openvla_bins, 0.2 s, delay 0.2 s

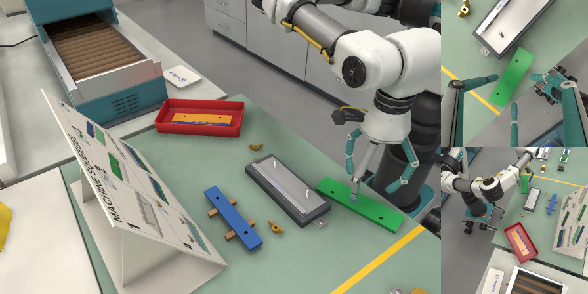R 306 81 679, 7 75 66, 68 -52 52, 84, tips 0 -48 199, 42 24 200, -42 24 200. Camera 1427, -7 -75 -66

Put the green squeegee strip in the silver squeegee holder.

128 128 128 128 128 128 123 128 128 128 128 128 128 128 128 128
